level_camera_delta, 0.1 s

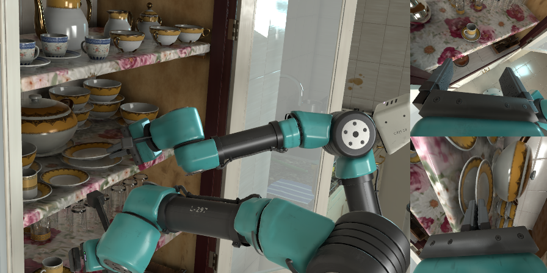R -182 452 1315, -84 46 28, -44 -89 14, 4. L -160 557 991, -36 54 76, 90 -1 43, 94. Camera 1815, 2 29 96, 100 -7 0

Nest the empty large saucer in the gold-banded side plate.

R500505500499500500510
